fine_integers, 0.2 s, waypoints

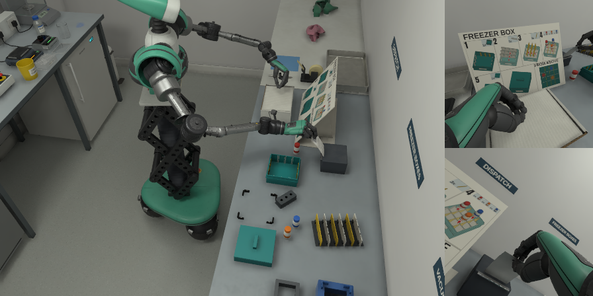R 678 -350 164, 74 -13 -66, 65 -12 75, 0, tips 16 40 123, 23 52 124, 6 52 123, -10 41 58, -21 41 52. L 576 75 135, -13 -52 -84, -97 26 0, 0, tips 15 -42 123, 24 -50 125, 6 -50 125, -10 -42 60, -21 -40 55. Base. Camera 325 -1584 1329, -3 71 -70, 100 0 -4
67799,-34967,16381,18473,15321,7005,0,1574,4023,12275,2270,5178,12420,614,5235,12336,-963,4078,5775,-2148,4095,5220,57552,7547,13514,16166,-21018,4786,0,1507,-4227,12311,2392,-5037,12514,589,-4992,12508,-974,-4166,6031,-2146,-4050,5473,0,0,0

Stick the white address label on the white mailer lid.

65298,-34518,19590,18473,15340,7015,0,1662,4612,12064,2232,4881,12305,610,4948,12231,-965,4130,5660,-2116,4125,5145,57568,7546,13514,16176,-21020,4780,0,1529,-4386,12260,2324,-4835,12437,644,-4836,12408,-977,-4163,6027,-2112,-4052,5487,9,-12,-1
